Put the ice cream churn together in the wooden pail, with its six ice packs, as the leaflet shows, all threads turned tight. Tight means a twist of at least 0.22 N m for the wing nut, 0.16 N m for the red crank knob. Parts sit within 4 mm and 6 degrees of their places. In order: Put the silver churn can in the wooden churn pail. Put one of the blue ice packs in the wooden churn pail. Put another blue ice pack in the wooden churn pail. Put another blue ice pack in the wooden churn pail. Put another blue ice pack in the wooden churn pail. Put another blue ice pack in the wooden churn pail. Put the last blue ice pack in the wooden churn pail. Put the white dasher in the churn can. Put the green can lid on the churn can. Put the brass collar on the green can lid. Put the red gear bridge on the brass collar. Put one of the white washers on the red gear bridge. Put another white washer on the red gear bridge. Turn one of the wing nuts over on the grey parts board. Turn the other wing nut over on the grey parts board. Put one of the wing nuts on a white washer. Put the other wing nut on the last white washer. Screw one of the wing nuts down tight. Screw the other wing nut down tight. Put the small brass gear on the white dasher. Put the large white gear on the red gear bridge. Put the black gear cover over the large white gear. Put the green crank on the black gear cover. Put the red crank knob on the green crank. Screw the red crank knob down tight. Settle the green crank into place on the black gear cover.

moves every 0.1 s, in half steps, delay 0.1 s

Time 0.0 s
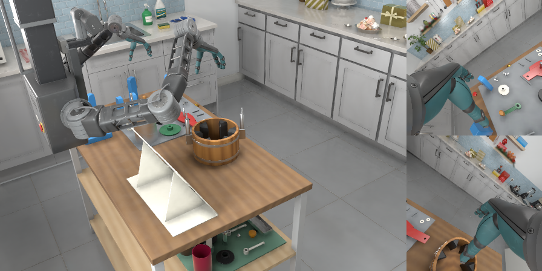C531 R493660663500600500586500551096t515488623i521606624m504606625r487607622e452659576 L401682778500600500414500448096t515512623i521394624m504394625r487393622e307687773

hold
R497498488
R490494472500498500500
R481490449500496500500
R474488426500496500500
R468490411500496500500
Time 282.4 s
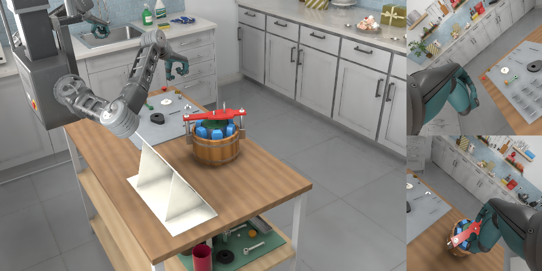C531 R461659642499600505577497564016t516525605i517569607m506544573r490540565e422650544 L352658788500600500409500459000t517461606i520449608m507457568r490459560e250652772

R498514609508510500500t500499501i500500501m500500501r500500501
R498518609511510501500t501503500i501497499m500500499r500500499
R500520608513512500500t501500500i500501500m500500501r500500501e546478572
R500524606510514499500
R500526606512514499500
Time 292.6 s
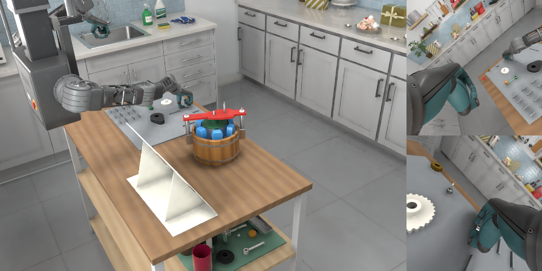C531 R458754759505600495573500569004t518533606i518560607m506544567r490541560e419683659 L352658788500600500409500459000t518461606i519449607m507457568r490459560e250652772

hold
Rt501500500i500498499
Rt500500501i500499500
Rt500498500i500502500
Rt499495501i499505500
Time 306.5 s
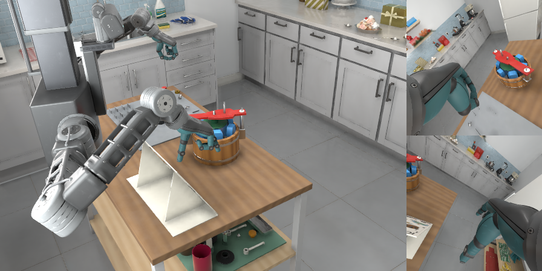C531 R484657494499600500594501535072t515488623i516605624m507544575r490540566e402653434 L448657691500600501400500499000t517461606i519449607m507457568r490459560e348652716

hold
hold
hold
hold
R500508500e500508500 L500508500e500508500
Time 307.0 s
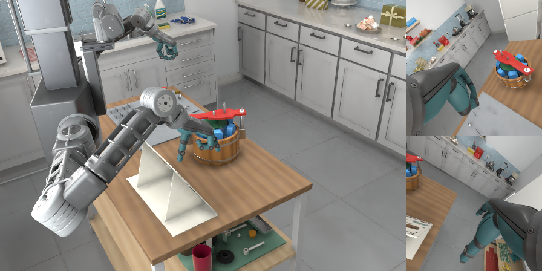C531 R484657493499600500594501535072t515488623i516605624m507544575r490540566e402653434 L448658691500600501400500499000t517461606i519449607m507457568r490459560e349652716

R500524500e500524500 L500524500e500524500
R500538500e500538500 L500538500e500538500
R500544500e498542501 L500544500e500542500
R500542500e500542500 L500542500t500498499i500503499e500542500
R500534500e502540499 L500534500e502540501
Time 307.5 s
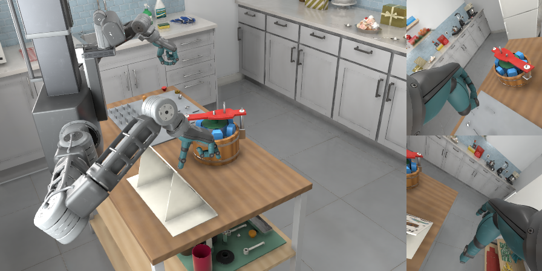C531 R484666493499600500594501535072t515488623i516605624m507544575r490540566e401663434 L449666691500600501400500499000t517461606i519449607m507457568r490459560e348661716

R500518500e502524501 L500520500i501502499e502524501
hold
R500500500 L500500500
R500502500
hold
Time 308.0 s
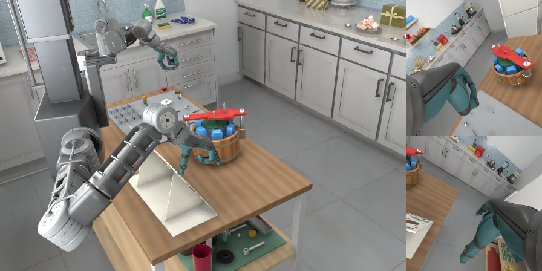C531 R484669493499600500594501535072t515488623i516605624m507544575r490540566e402665434 L449670691500600501400500499000t517461606i520449607m507457568r490459560e349664716

hold
Li500501500
Lt501503504i499495507
Lt499517515i496476517m500500502r500500501
Lt499536519i495456517m500500504r500501503
Lt496544512i496453508m500500505r500501505
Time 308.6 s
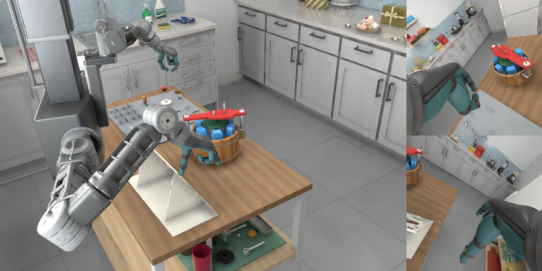C531 R484669493499600500594501535072t515488623i516605624m507544575r490540566e402665434 L448670691500600501400500499020t517476620i516426625m507457570r490459561e349664716

Lt499532504m500500504r500501505
Lt500517499i500487497
Lt500508499
Lt500504499
hold
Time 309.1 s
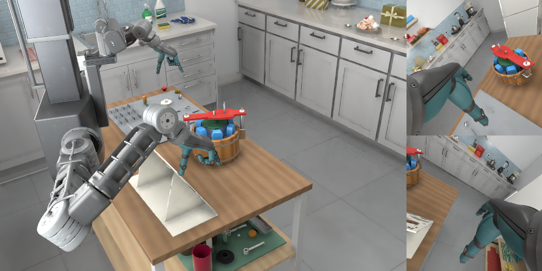C531 R484669493499600500594501535072t515488623i516605624m507544575r490540566e402665434 L448670691500600501400500499069t515511623i515397625m506457574r490460566e349664716

hold
L504500520503494503500t500489501i500511501
L511504545508488506500i500512501
L518510570514480511500t500486501i500511500
L521518588517476514500t500488500i500509499
L522524591519472515500t500488500i500510500
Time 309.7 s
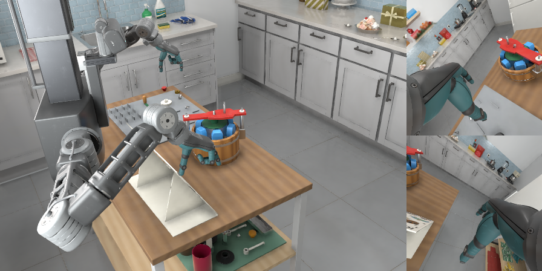C531 R484669493499600500594501535072t515488623i516605624m507544575r490540566e402665434 L451671703493600507401494487050t515499625i515410626m506457574r490460566e354664717

L521530588519470515500t500498500i500502500
L519534580519472515500t500494500i500506500m500500499r500500498
L517536574522472517500t500496500i500503500m499500500r500500499
L518538568522470517500t500497500r500500501
L518542563519470515500t500501500m500500501r500500501
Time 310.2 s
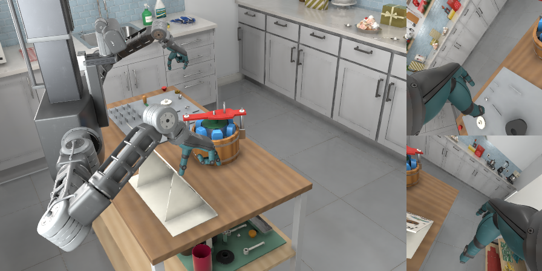C531 R484669493499600500594501535072t515488623i516605624m507544575r490540566e402665434 L455680725475595520410484460035t515488625i515419625m506457574r490460565e365667718

L515542558519472515500t500497500i500506500m500500499r500500499
L514544556522472517500t500498500i500501500m501500500r500500499
L515548552522472517500t500496500i500504500
L515550550521472515500t499500500i500497500m500500501r500500501
L514554548519472515500t500501500e542514494
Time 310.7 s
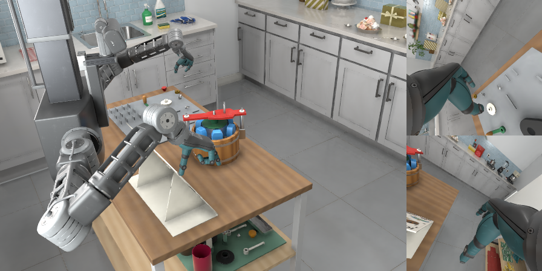C531 R484669493499600500594501535072t515488623i516605624m507544575r490540566e402665434 L459691741455585526427481434031t515486625i515423626m507457574r490460565e377672717

L513558546520472517500t500501500e545516491
L513560544521472515500e551516489
L512566540519472515500
L511572538519472515500
L511580536519472515500
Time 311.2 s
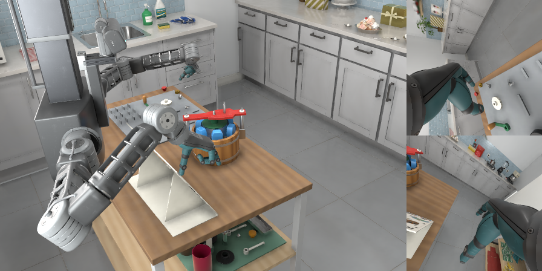C531 R484669493499600500594501535072t515488623i516605624m507544575r490540566e402665434 L461707753436573525451485414033t515487625i515420626m506457574r490460566e391677714

L510588533520472517500
L508594529520472517500
L509600522519474515500
L506600515518476513500
L502584508513484509500
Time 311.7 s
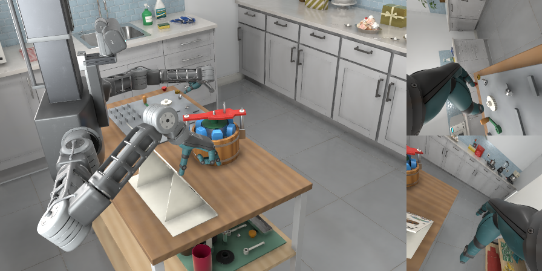C531 R484669493499600500594501535072t515488623i516605624m507544575r490540566e402665434 L462729761421559517475495403033t515487625i515420626m506457574r490460566e407686705

L501562504507490504500
L501532504
L502510501502500499500
hold
hold
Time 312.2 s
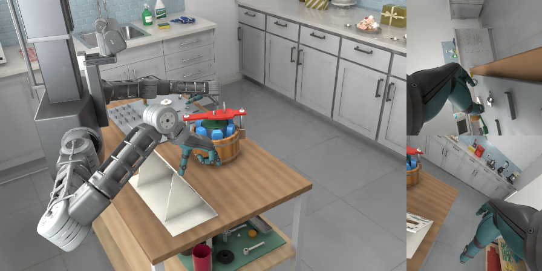C531 R484669493499600500594501535072t515488623i516605624m507544575r490540566e402665434 L463742762417554514484501401033t515487625i515420626m506457574r490460566e418692696

hold
hold
hold
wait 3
L498508501500498500500
L496516501
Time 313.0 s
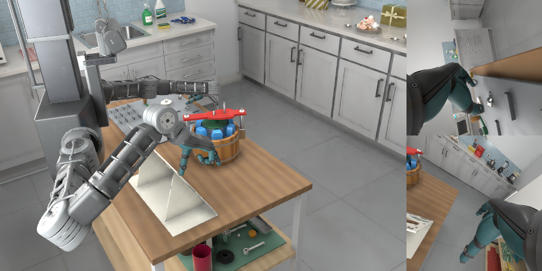C531 R484669493499600500594501535072t515488623i516605624m507544575r490540566e402665434 L462743762417554514484501401033t515487625i515420626m506457574r490460566e418692696

L498518499501498502500
L499516498500498500500
L500512500500498500500
L501510502
L502508499
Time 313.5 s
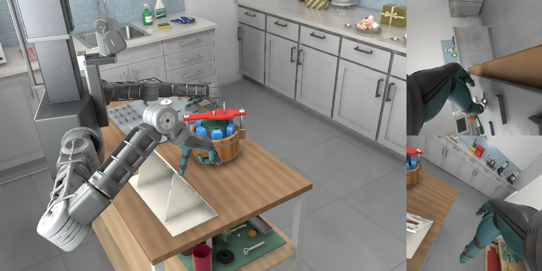C531 R484669493499600500594501535072t515488623i516605624m507544575r490540566e402665434 L462747762416553512486501401033t515487625i515420626m506457574r490460566e421694692

L500506500
L498498501
L499492498
L499492488
L498498478
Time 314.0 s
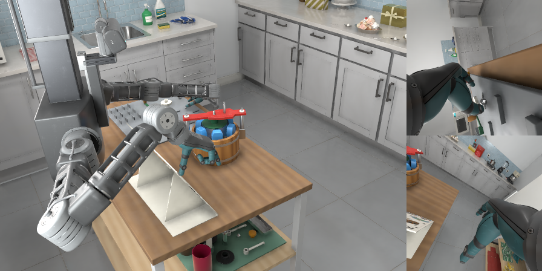C531 R484669493499600500594501535072t515488623i516605624m507544575r490540566e402665434 L462746760416554512486501401034t515487625i515420626m506457574r490460566e419694694

L499502475
L500502479
L500500487
hold
hold
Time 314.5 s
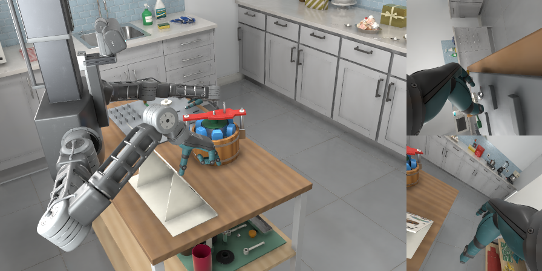C531 R484669493499600500594501535072t515488623i516605624m507544575r490540566e402665434 L462746756416554512486501401034t515487625i515420626m506457574r490460566e416695696

hold
hold
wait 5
L496498507
L494496516
L494494523
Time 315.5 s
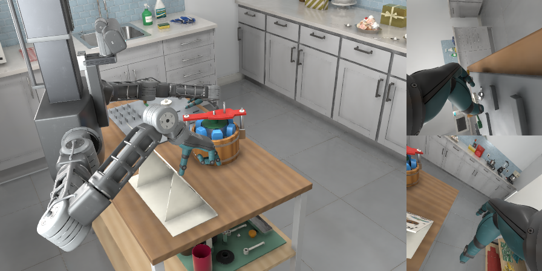C531 R484669493499600500594501535072t515488623i516605624m507544575r490540566e402665434 L461746758416553512486501401034t515487625i515420626m506457574r490460566e416694696

L496496522
L499500519
L501504516
L503506510
L503506503
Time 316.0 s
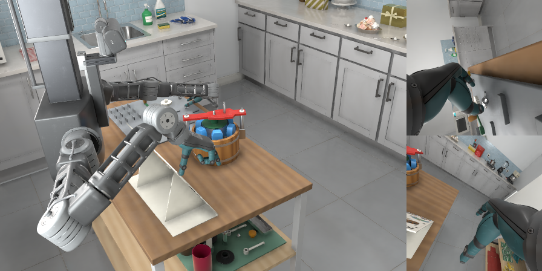C531 R484669493499600500594501535072t515488623i516605624m507544575r490540566e402665434 L461746762416553512486500401034t515487625i515420626m506457574r490460566e419694695

L499508498
L498508494
L498506494
L498506494
hold
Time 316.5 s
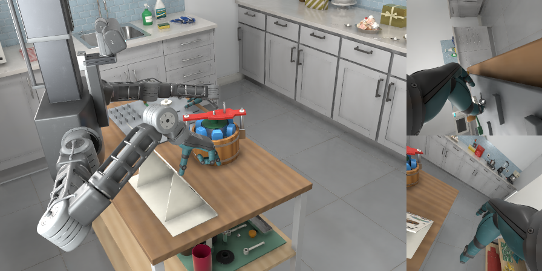C531 R484669493499600500594501535072t515488623i516605624m507544575r490540566e402665434 L461748761416554512486501401034t514488625i515420626m506457574r490460566e419695694

Lt502499500
hold
Lt502498500
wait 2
Lt503498500
hold
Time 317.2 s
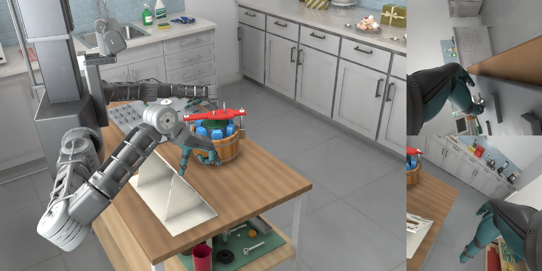C531 R484669493499600500594501535072t515488623i516605624m507544575r490540566e402665434 L461748761416554512486500401034t514488624i515420626m506457574r490460566e419695694

Lt503497500
hold
L500500500
L501496496
L502494491
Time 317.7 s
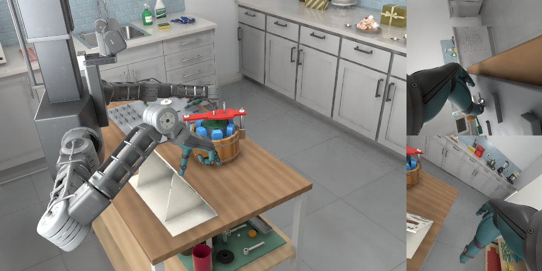C531 R484669493499600500594501535072t515488623i516605624m507544575r490540566e402665434 L461748761416554512486500401034t515487624i515420626m506457574r490460566e418695695

L504496484
L506500477t500500499
L504504478t499501500e497496505
L502508485499498498500t498502500
L500510494
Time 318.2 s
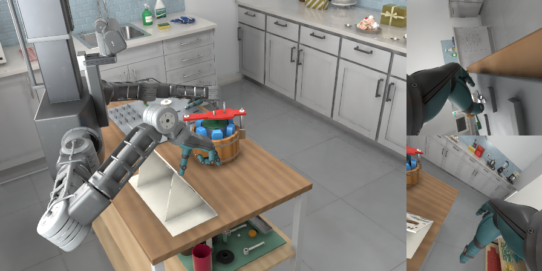C531 R484669493499600500594501535072t515488623i516605624m507544575r490540566e402665434 L462748756417554512486501401032t516486624i515420626m506457574r490460566e417694696

L499512498
L500508500
hold
L502500499
hold
